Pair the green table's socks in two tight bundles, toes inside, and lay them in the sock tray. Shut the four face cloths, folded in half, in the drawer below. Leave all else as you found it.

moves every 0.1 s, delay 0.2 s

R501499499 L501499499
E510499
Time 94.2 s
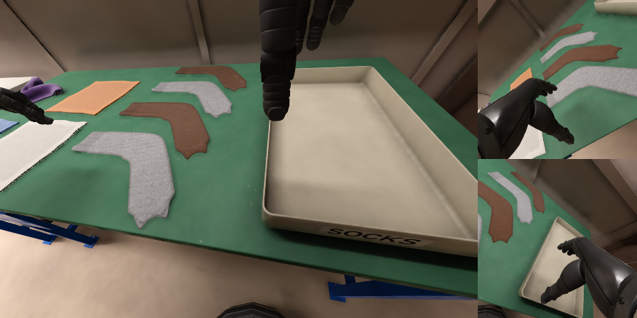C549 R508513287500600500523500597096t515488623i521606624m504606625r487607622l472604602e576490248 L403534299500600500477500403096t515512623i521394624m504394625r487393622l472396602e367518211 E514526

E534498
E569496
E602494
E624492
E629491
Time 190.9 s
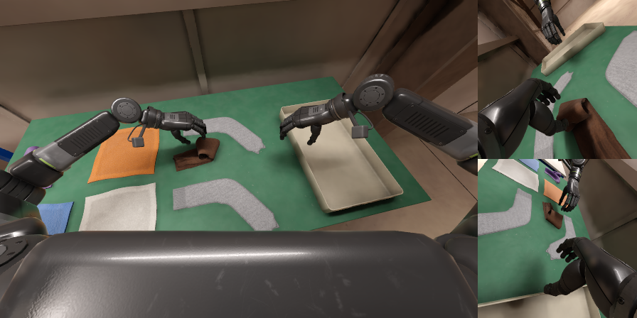C561 R549609329499600500404499528087t514496624i521602622m504594624r487589622l472585608e629565272 L460622339526596506406526477046t515484624i521423625m504423625r487423622l473421610e377581273 E500560

Rt501489491l500519485
Rr500509494l501509491
Rt501498498l500505495
R496499500500501500500t500506506i500495505m500495505r500495505l502496504 L497498499
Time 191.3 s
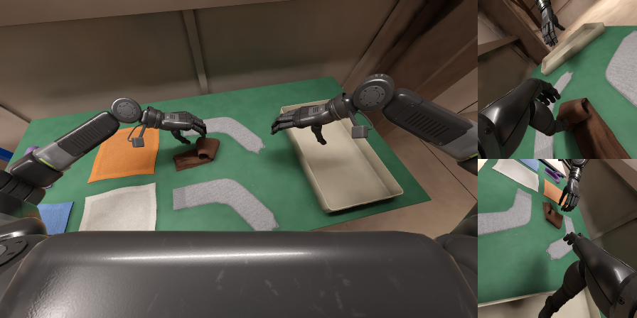C561 R549609329499600500404499528096t515464608i521629607m504629608r487629605l470622588e629565272 L460622339526596506406526477046t515484624i521423625m504423625r487423622l473421610e377581273 E500560

R488499502500505500500t500512509i500489509m500489509r500489509l501495506 L490496498500500501500
R477499504501510500500t500508506i500499500m501500500r500495505l500499502 L479494497500500502500
R465500506501515500500t500509504i500495502m500498500r500496503l500499501 L468491496500500502500
R457500507500517500500t500498498i500496503m500496503r500497502l501497502 L462489496499500502500
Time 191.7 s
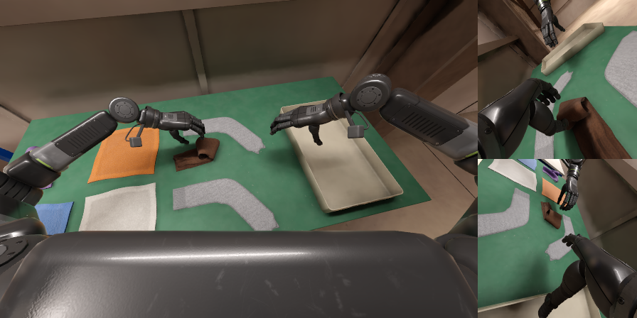C561 R546609330499600500405499532096t515472614i521623613m504623614r487623611l471618592e628565273 L457621339525597506406526477046t515484624i521423625m504423625r487423622l473421610e376581272 E500560

R454501507500519500500t500498499i500498503m500496504r500496503 L460489495499500502500
R454501507500519499500t500498499i500498502m500497503 L461489495499500503500
R455501507501520500500i500497502m500497502 L463490495499500503500
R455501507500520500500t500502501 L465491495499500503500
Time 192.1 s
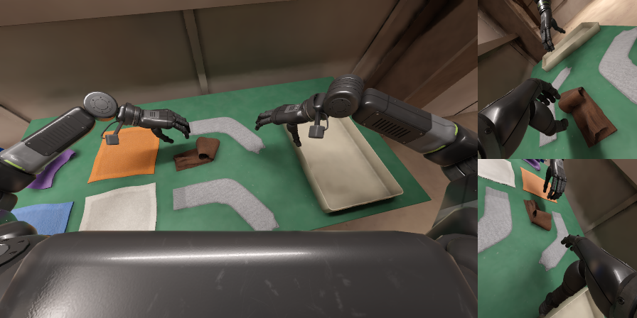C561 R531610333500600500415500552096t515473614i521621615m504621616r487619614l473613596e622569282 L444618338522597506406523477046t515484624i521423625m504423625r487423622l473421610e372576266 E500560

R456503506500520500500t500507503i500496502m500498501 L466493495
R456503506500519500500t500501501i500500501m500500501 L468494495499500503500
R457503505501519500500t500504503i500499501m500499501 L470496495499500503500
R455503505501519500500t500498500i500501500m500500501e448511528 L471496495499500503500
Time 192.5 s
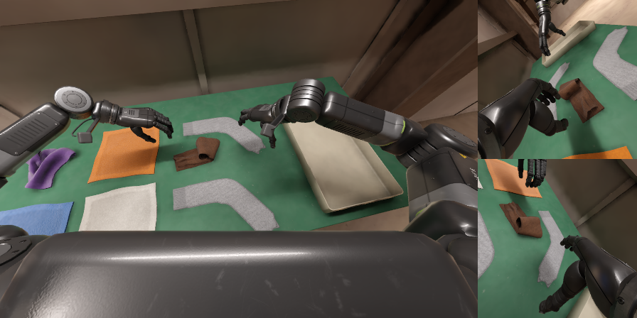C561 R514611336500600500431500572096t515477616i521617617m504618617r487619615l473612596e608575296 L430615336519598505405520476046t515484624i521423625m504423625r487423622l473421610e368570261 E500560

R452504505501520500500e442508527 L470498495500500503500
R450504506500519500500 L471498494
R447505506500519500500t500499499 L470499494499500503500
R445507505500519500500m500500499 L471499494
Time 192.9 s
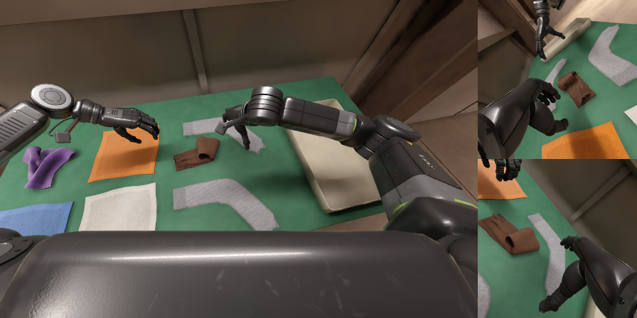C561 R496612338500600500452500588096t515476617i521618617m504618619r487619615l473612596e588580307 L418614334516599504404516476046t515484624i521423625m504423625r487423622l473421610e367566257 E500560

R444509504501519500500 L471499495499500503500
R447511504501519500500e431503503 L473498495
R451511504501519500500e436494501 L476498495500500503500
R459513503501519500500e444487500 L480499496499500503500
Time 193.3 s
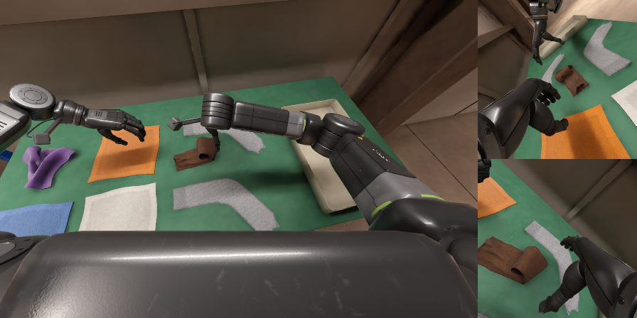C561 R475615340501600500475501597096t515476616i521618617m504618618r487619615l473612596e563583312 L407614332513599503404513476046t515484624i521423625m504423625r487423622l473421610e366563253 E500560

R467514503501519500500e451485498 L485499497499500503500
R478519502500518501500e462492495 L490499497
R488523501500514501500e474502492 L495498498500500502500
R496527499500508501500e486511491
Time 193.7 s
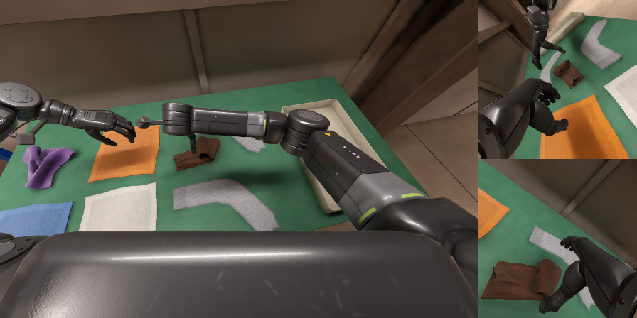C561 R460621342501600500500500600096t515476616i521618617m504618618r487619615l473613596e541579312 L399614331510600502403510476046t515484624i521423625m504423625r487423622l473421610e365561252 E500560

R500528499501503500500e493513492
R501523499e496510495
R501512499
hold
